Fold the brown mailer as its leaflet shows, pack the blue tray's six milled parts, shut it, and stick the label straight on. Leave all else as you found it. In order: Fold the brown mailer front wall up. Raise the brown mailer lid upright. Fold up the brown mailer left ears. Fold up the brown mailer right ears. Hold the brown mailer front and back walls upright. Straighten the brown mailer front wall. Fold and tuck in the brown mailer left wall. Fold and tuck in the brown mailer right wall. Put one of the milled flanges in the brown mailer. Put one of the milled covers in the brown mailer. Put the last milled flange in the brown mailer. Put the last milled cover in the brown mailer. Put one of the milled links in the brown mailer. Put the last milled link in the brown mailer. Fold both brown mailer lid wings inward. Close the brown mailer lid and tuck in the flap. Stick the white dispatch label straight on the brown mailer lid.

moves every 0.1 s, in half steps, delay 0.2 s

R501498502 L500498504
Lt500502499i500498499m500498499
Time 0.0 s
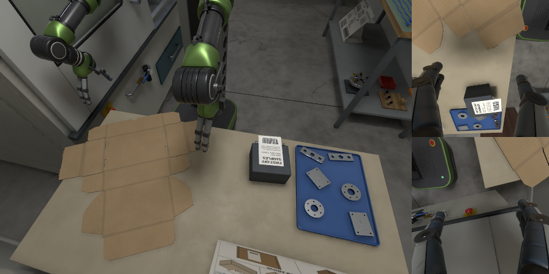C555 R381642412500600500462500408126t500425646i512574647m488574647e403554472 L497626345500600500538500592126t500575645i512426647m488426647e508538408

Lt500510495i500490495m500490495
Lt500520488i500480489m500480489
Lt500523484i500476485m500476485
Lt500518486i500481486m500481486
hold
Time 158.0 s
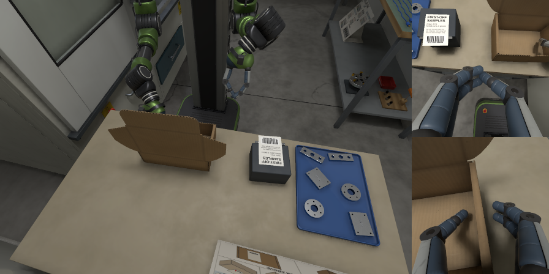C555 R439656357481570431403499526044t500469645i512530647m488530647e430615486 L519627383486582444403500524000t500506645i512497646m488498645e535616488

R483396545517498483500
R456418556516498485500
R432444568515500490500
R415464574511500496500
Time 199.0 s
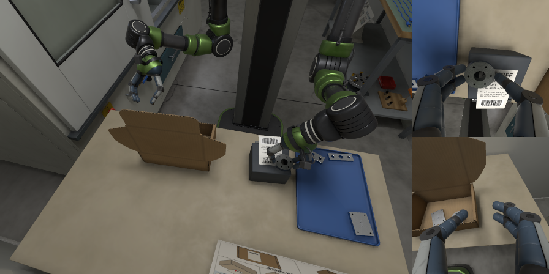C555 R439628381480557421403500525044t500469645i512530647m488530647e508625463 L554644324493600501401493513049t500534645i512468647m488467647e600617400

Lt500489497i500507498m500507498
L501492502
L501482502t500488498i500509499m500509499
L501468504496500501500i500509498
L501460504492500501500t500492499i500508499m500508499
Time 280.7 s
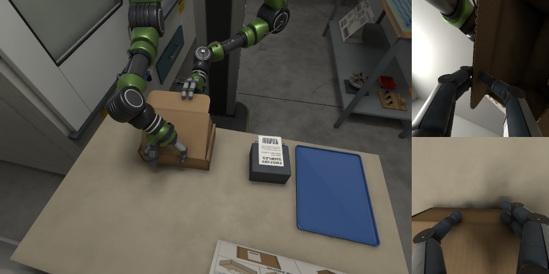C555 R461649331499599485400500506069t500457646i512543647m488543647e447583426 L479622373481468407493595468000t500505643i512492647m488491646e563606472

L501550496
Rm500500499
Lt500475485i500524487m500520490
hold
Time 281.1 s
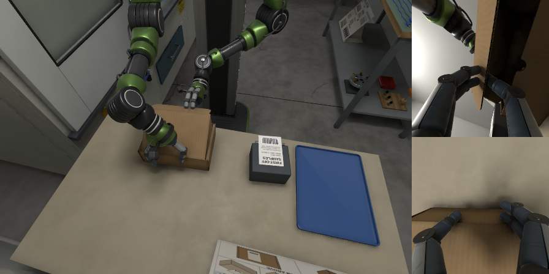C555 R461649331499599485400500506069t500457646i512543647m488543647e446582426 L479635374481473406494596473000t500508645i512494646m488493645e562606471

Rt500498500
L501506497510498497500t500487494i500513495m500510496
L503510501525496494500t500501500i500501500m500501500
L502514499537496492500t500501500i500499500m500499500
L501516496542498493500t500502499i500498500m500497500
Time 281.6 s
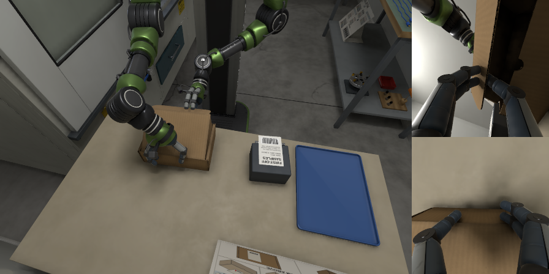C555 R461649331499599485400500506069t500456646i512543647m488543646e446582426 L479635374481475405495597476000t500509645i512493646m488493645e562606471

Rm500501501 L501516491544498492500t500502499i500497500m500497500
L501518489546498492500t500506499i500493499m500493500
L500516487548498493500t500509499i500491499m500489500
L498514486550500492500t500508499i500492499m500489500
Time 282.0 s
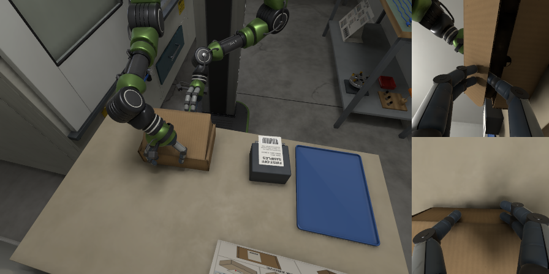C555 R461649331499599485400500506070t500456646i512543647m488543647e446582426 L479639374482503402501600502015t500517646i512484647m488485646e562606472

L498510486552500492500t500506499i500495499m500491500
L499506490550500492500t500501500m500494501
L498516494548500493500t500500501i500500501m500499501
L499532498546500492500t500495499i500505500m500505500
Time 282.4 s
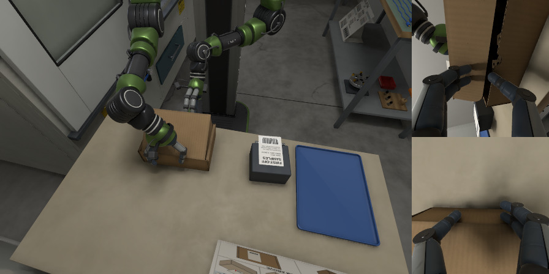C555 R461649331499599485400500506070t500456646i512543647m488543647e446583426 L479641372483528406505596528029t500522644i512475646m488475646e559606470

L500544500542502493500t500486494i500514496m500516496
L501546502536502495500t500482491i500521493m500522493
Rm500500499 L499536503526500496500t500493497i500514496m500515496
Lt500518508i500490505m500490505
